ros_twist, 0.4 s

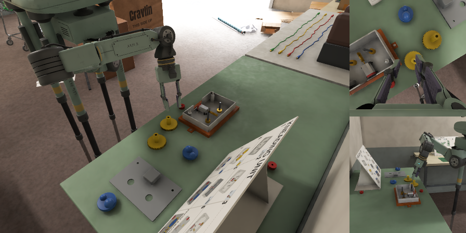R 593 36 99, 32 -19 -93, -52 -85 -1, 36. Base. Camera 1060 -445 622, -52 54 -66, 74 67 -3

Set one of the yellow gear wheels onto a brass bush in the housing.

twist: {linear: {x: -0.026, y: -0.023, z: -0.039}, angular: {x: -0.03, y: -0.07, z: -0.18}}
gripper: {position: 0.036}
cmd_vel: {linear: {x: 0.000, y: 0.000}, angular: {z: 0.000}}
